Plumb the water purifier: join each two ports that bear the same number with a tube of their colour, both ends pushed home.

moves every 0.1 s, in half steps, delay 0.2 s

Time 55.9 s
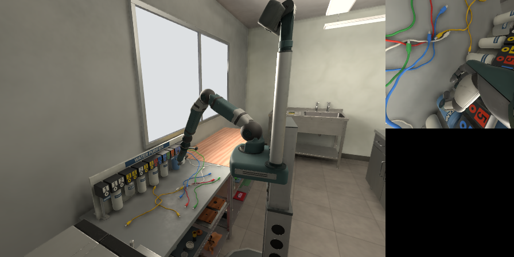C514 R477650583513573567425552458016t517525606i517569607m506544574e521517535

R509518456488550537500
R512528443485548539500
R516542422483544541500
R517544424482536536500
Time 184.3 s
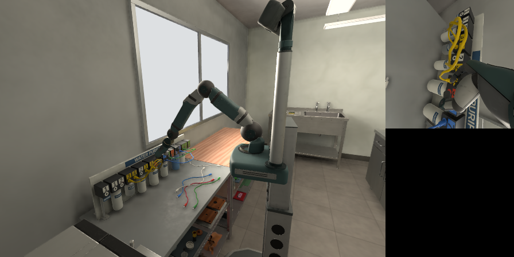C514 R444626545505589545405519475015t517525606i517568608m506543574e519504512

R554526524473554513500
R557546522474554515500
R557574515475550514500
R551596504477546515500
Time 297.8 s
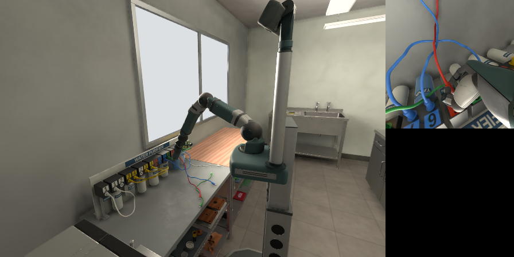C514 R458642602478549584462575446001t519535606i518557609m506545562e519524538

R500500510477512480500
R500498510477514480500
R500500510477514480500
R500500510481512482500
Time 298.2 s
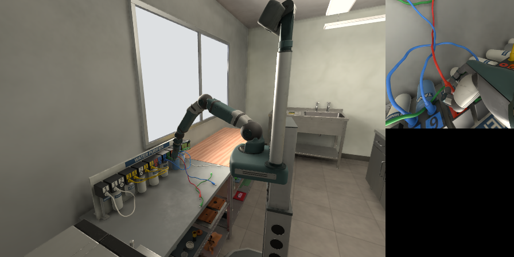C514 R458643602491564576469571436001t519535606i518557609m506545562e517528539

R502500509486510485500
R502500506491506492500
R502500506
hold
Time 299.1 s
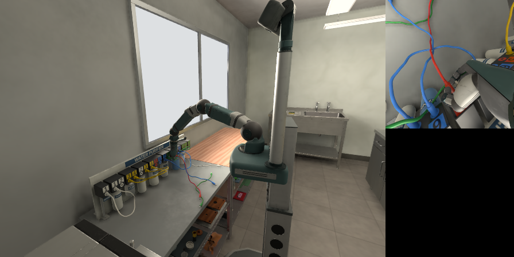C514 R458643602504574567473566430001t519535606i518557609m506545562e516534541

hold
hold
R505500506498510501500
R506500508497516500500
R505500509
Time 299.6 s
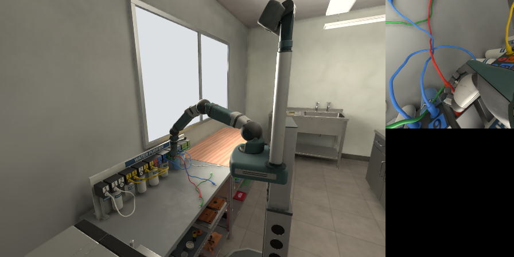C514 R459643602505574567472565430001t519535606i518557609m506545562e516534541

hold
hold
hold
hold
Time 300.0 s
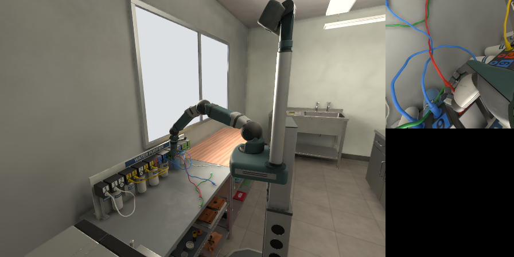C514 R459643603508575566469565430001t519535606i518557609m506545562e516535542

hold
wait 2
R502500509505498504500
R503502510509492508500
R502502509508492507500
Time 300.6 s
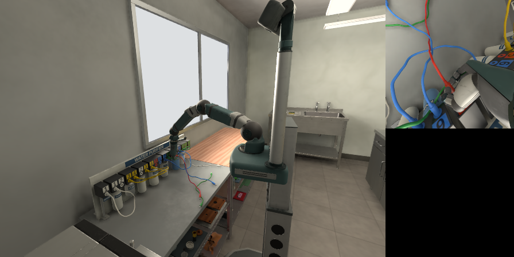C514 R459643603508575566469565430001t519535606i518557609m506545562e516534542

R499502508
R494502512501502502500
R493502513
R496500511
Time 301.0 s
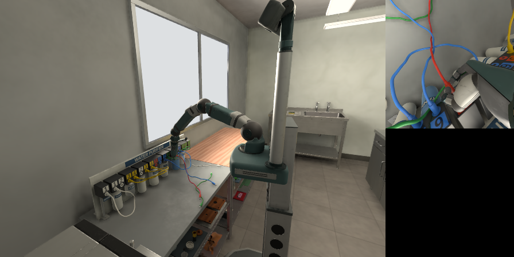C514 R458643604502572569470567432001t519535606i518557609m506545562e516533541

hold
R499500508
hold
hold
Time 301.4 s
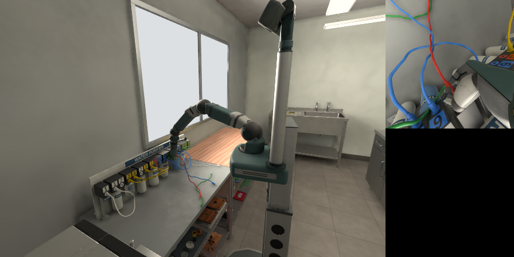C514 R457643604502572569470567432001t519535606i518557609m506545562e516534542

R499500508
R497502510
R496502508501502502500
R495498506502500503500
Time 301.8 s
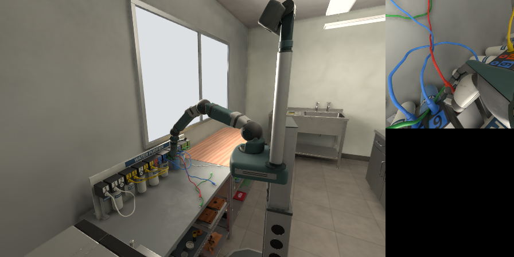C514 R457643604501572569470567432001t519535606i518557609m506545562e516535542

R495496506505498504500
R493496508506498505500
R492496509
R487496513502502503500
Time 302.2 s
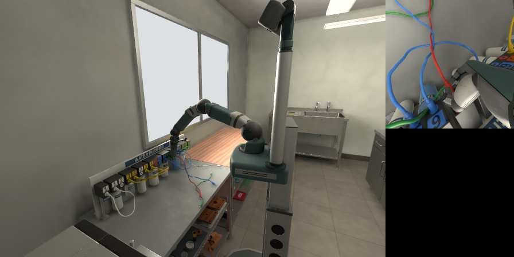C514 R457643604498570571472568432001t519535607i518557609m506545562e516533541

R485496517
R482496519
R479496522
R497504500500500500500
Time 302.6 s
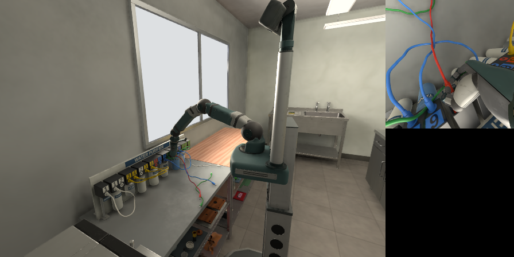C514 R456643604496570572473568432002t520535607i519557609m506545562e516534541

hold
hold
hold
R502504503500504500500t501524484i505479483
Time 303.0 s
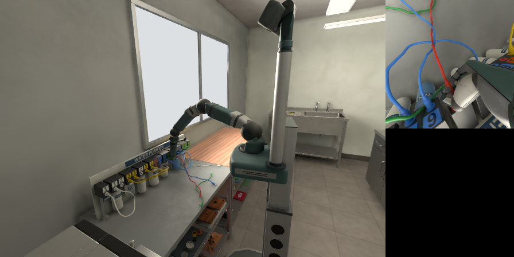C514 R455643604495570572474568432001t520534607i518557609m507545561e515533541

hold
Ri505479484
R506506501t500518489i504484488m500500503
R507506499t498506497i501496495m500499504
Rt498497500i500506498m500498509
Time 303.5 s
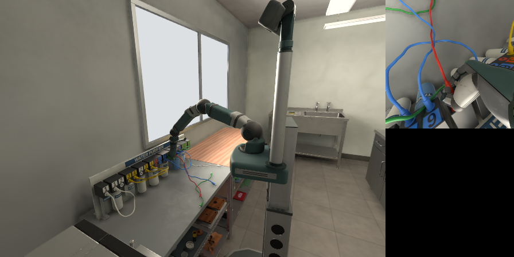C514 R455643604496570571474568432001t520534607i518557609m506545561e515534541

Rt497495500i499508498m500500509
Rt498495500i499509499m500501509
Rt498496499i498509500m499502508
Rt500499499i499509501m499503508
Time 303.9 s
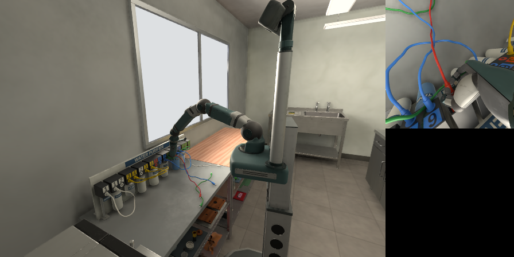C514 R455643604496570571473568432004t518531607i519559607m507541567e515533541

Ri498509501m499503508
R508508497506496505500m500504507
R512510493513490510500t500501500i498508501m500505507
R515510491518488514500
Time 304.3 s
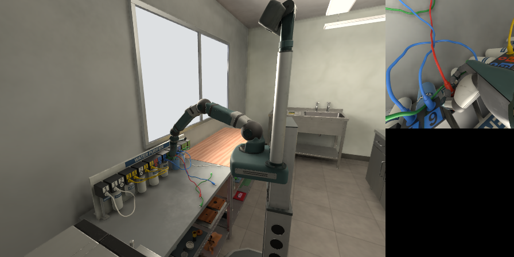C514 R455642605496570572473568432008t517529606i518563607m506540572e516533541

R518512491520486512500i498507502m499506507
R523516490521484511500
R524518489521484511500m499507507
R528522491523484510500i499505501m499508507
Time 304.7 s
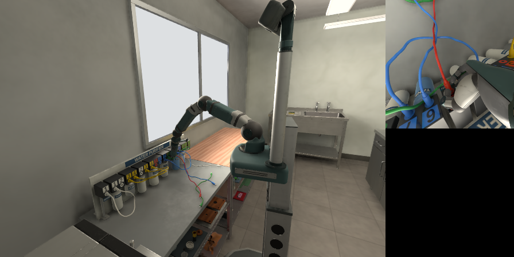C514 R455641604483560578471573438008t517530606i517565607m507540572e517527539

R526520495525484509500
R529520498525484509500i499502500m499509508
R532524498525486509500m499509508
R533526497519490505500i499500500m499510509
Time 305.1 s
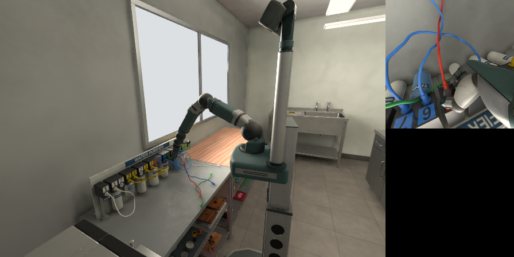C514 R455640603471547583470578445009t517530606i517568608m507540571e518524538

Ri500499500
Rm499510510
Ri500498500m499511511
hold
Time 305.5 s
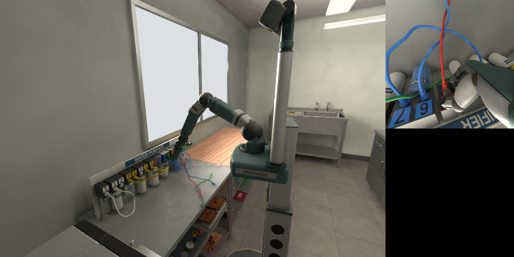C514 R455639602465539585469581450010t517530606i517568608m507541570e518523537

R530524502i500498499m498512511
R528516501
R529510498i500498499m498512511
R529506498m499512511
R529506498506498498500m499512511
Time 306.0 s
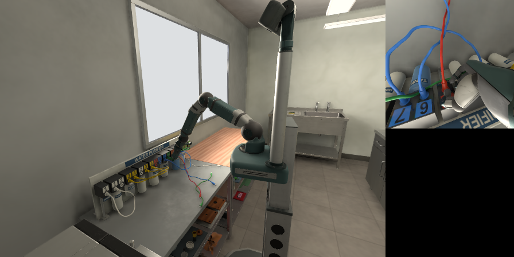C514 R455638602465539585470581450009t517530606i517566608m506542572e519522537

R529504495
R524504499i500497500m500510509
Ri499494499m501508507
R516502505i499492499m501507505
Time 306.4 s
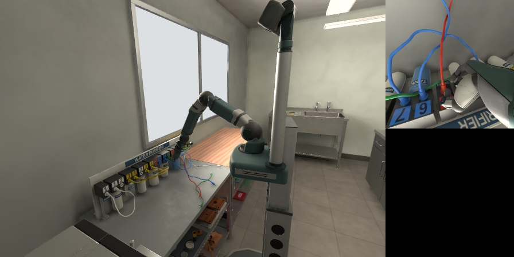C514 R457638601464537585471583452014t517530606i518569608m504548578e520521537

Ri499493499m500506504
Ri500496499m500502502
Rm500500501
Ri499499500m500498499
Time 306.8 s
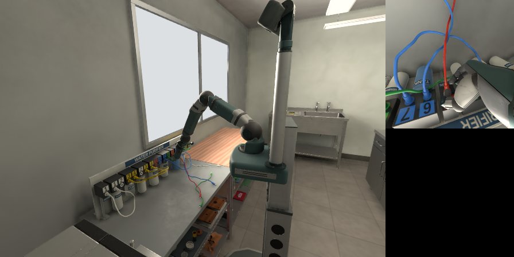C514 R458638602464537586471583452013t517530606i518562608m505554583e520521537

Ri499501500m500497497
Rm500497497
R502500496t500502500i499501500m500497497
R505500496493504498500m500497497
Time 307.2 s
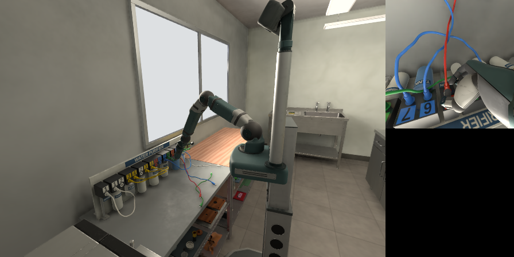C514 R459638602464537586471583452011t517530606i518561607m505551582e520521537

R506500498485510494500i499501501m501497497
R506502498477516490500m501497497
R506504498475520487500i499502501
R504504499472522484500m500496496
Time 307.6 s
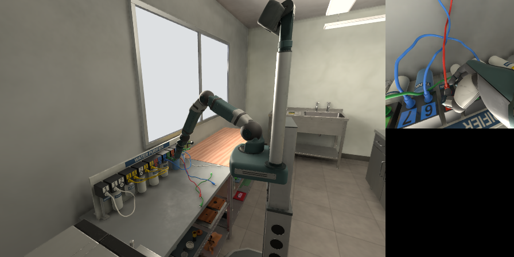C514 R460639601471546584471580447007t517532606i518561608m506547578e520520537

R501504502472522484500i499502500m500496496
R497506502472522484500i499502500m500496496
R495508504474524482500i499502500m500499499
R495510504477522483500i499502500m500501501
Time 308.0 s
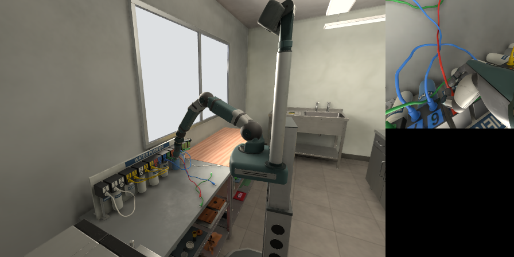C514 R461641602489563576471571436005t517532606i518561608m507543573e519524539

R495510504481520485500i499502500
R495508504486514488500
R497506502491510492500i499502500
hold
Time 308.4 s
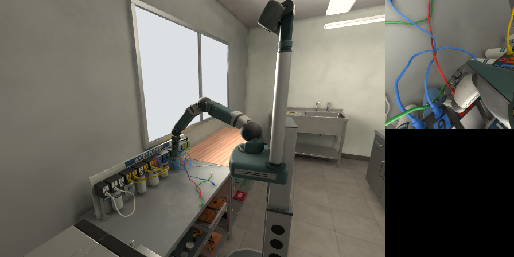C514 R461643602506574567469565431006t517532606i518563608m507543574e516532541

R498502501499502498500
hold
hold
R497502502501510504500t500502500i499499500
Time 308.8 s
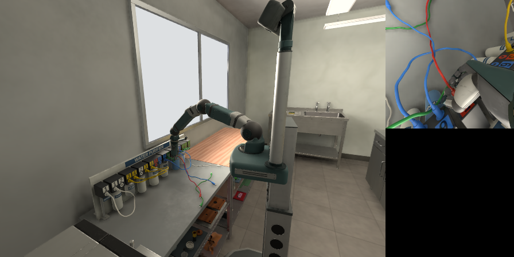C514 R461643602509575565469564430006t517532606i518563608m507544574e516534542

R496502505502518506500t500505500i500495500
R496502505502514506500
Ri500495500
Ri500495500
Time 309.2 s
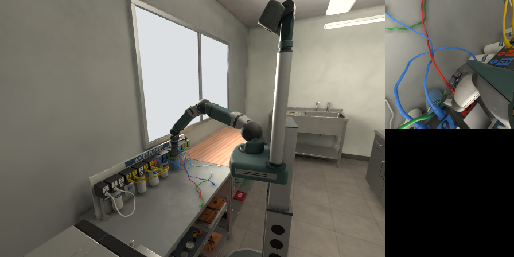C514 R461643602512575565463564433001t517536606i518559608m507544574e516534542

Ri500495500
Rt500496500i500498500
R496500505t501506496i502492496m500500499
R492502506t502515491i503485490m500500497
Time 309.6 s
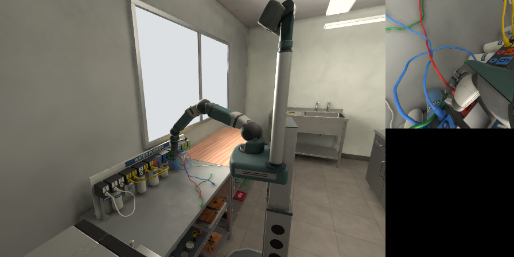C514 R461643602512575565462564433000t517535607i519555608m507544574e516534542

R486502508t503522486i504481485
R481502512m500500497
R476500518i504482486m500500497
R473500524m500500497
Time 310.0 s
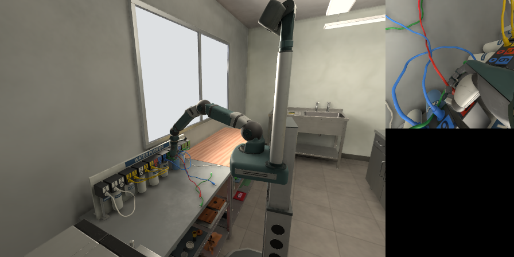C514 R460644602513576564463564433000t518537605i520553607m507544571e515536542

R470500526i504482487m500500497
R471500528m500500497
R472498529m500500497
R473496531
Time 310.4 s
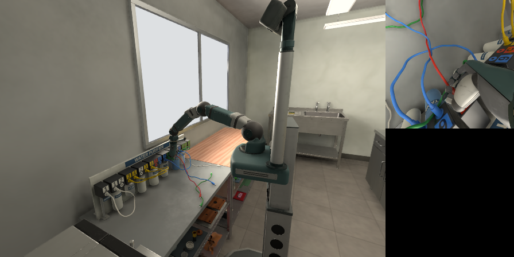C514 R459644603512576564464564432000t518537605i520553607m507544567e515538542

R476494531m500500497
R478494527
R479496522
R481498515t502520488m500501499
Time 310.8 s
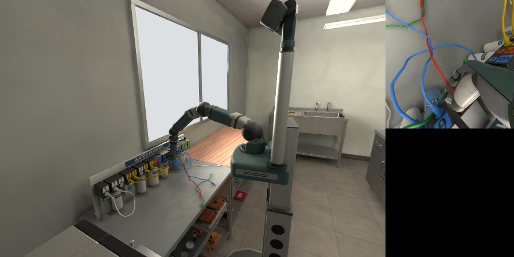C514 R458644604511575565465564432000t518538605i520553607m507544564e515538542

R486498508
R492500503
R498500501
R500500503
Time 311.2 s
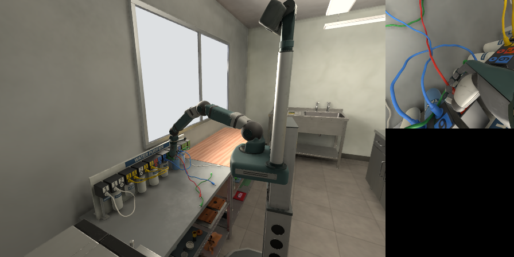C514 R459644603511575565464564432000t518537605i519553607m507544563e515536542

hold
Ri504481486
hold
hold
R497500502t502514492i503488491m500500502
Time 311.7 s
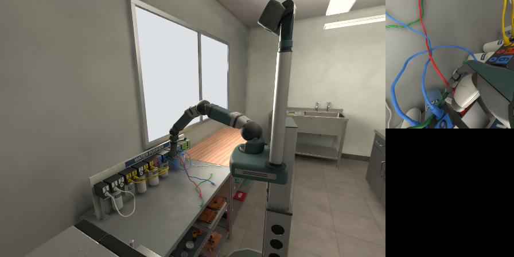C514 R459644603512575565463564433000t518538606i519553607m507545563e515536542

R498500501t500500499i499503498m500499507
Rt499492499i498514500m500500508
R500500503t499488502i498516500m500499506
R502498499t500487502i498516501m500500502
R505496494t500493501i498514500m500500502
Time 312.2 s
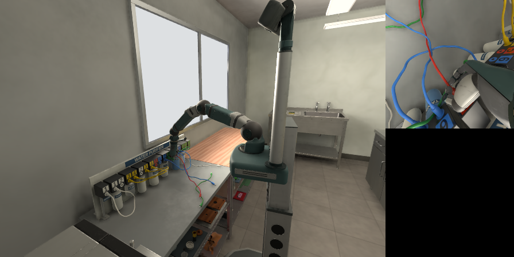C514 R459643603512575565463564433002t517534605i518559607m507544570e516535542

R509488483t500498500i498511500m500500504
R513478475i499509500
R519464465
R521450458i500503501
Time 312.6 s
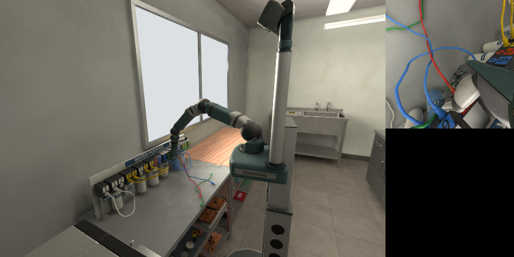C514 R461642601512575565462564433018t517525607i517572607m507543574e517531541

R519446455501506504500i499501501m499501501
R514454456502514506500i500498501
R517458449501522512500i500496500
R526458435501528514500i501495500
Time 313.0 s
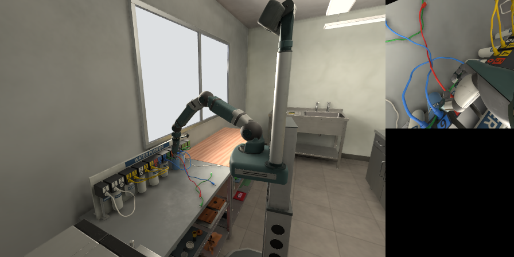C514 R465632593513575565457563435019t517525607i516575608m506544575e520518536

R536458412502534519500i501495500m500500499
R541466395500536523500
R544486390498538524500
R547506391495540526500
